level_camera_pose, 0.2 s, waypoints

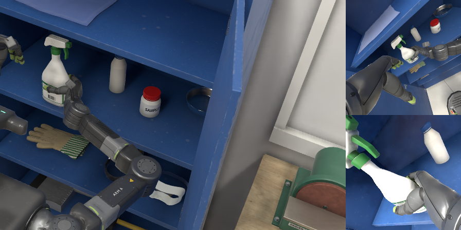R -252 1093 1392, -80 21 56, 58 1 82, 76, tips 15 1 124, 20 92 126, 3 93 126, -13 94 122, -28 96 106. L -351 893 1171, 0 100 0, -38 0 -92, 96, tips 15 12 123, 21 -106 124, 4 -106 125, -13 -107 122, -28 -104 102. Camera 1174, 9 64 76, 99 -15 0
R437773598420521556558501582076t500500500i500500500m500500500r500500500l500500500 L412723543500600500462500408096t500500500i500500500m500500500r500500500l500500500

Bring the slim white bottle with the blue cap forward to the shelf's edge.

R443773594425528560563502577096t500488500i501511500m501513500r500512500l500508496
